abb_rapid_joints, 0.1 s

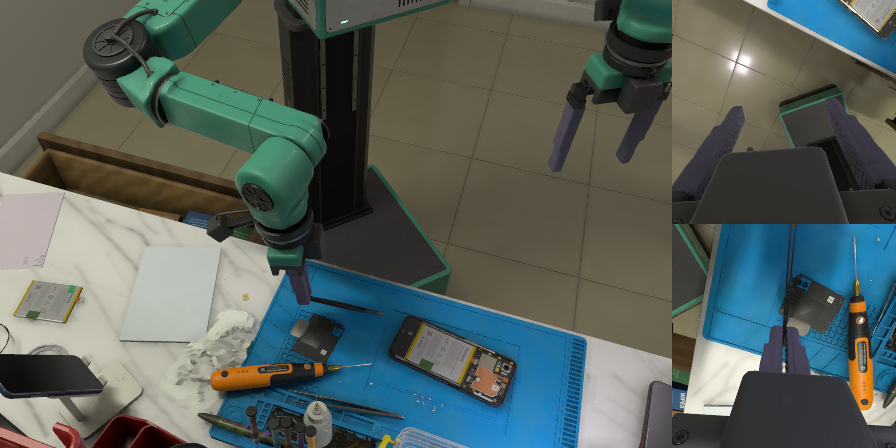R joints 47 68 -51 108 78 -87 -24, 462 -311 68, 5 9 -99, 85 -52 -1, 3. L joints 111 13 -97 66 109 -95 38, 550 46 253, 2 -2 -100, -26 -96 1, 80. Torso joints 683. Camera 903 -479 786, -57 28 -77, 44 90 0
T_ROB_R: MoveAbsJ [47.4,68.3,-51.1,108.1,78.4,-87.4,-24.2], vmax, fine, tool0;
T_ROB_R: g_MoveTo 2.7;
T_ROB_L: MoveAbsJ [110.9,12.9,-96.7,66.0,109.0,-94.6,37.6], vmax, fine, tool0;
T_ROB_L: g_MoveTo 80.0;
Set_torso [682.6];

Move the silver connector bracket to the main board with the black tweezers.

T_ROB_R: MoveAbsJ [47.0,67.3,-50.9,110.7,77.2,-88.1,-12.0], vmax, fine, tool0;
T_ROB_R: g_MoveTo 0.0;
T_ROB_L: MoveAbsJ [109.5,16.5,-96.2,68.9,107.2,-93.4,28.5], vmax, fine, tool0;
